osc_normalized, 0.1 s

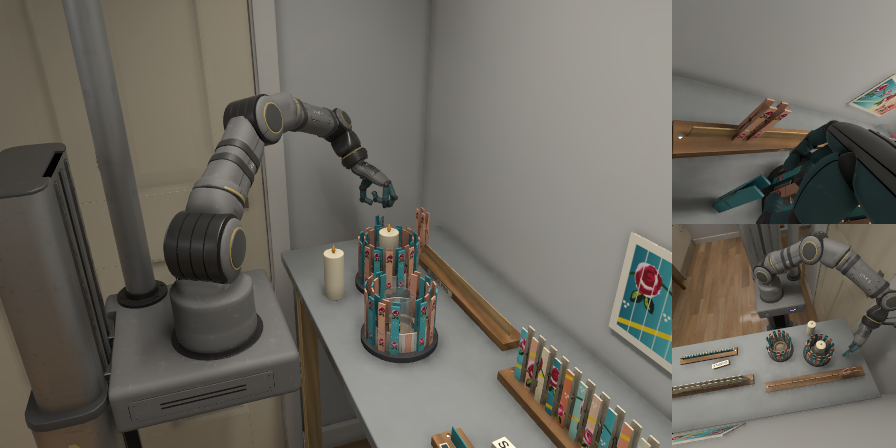R 474 331 125, 0 0 -100, 64 -77 0, 15, tips 14 20 91, 14 59 91, 5 36 62. Base. Camera 38 -751 634, 27 86 -43, 95 -30 -2

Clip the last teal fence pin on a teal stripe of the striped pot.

[0.010, -0.003, -0.046, -0.003, -0.011, 0.018, 0.62, 0.000, 0.000, 0.000, 0.000, 0.000, 0.000, 0.000, 0.000, 0.000, 0.000, 0.000, 0.000]
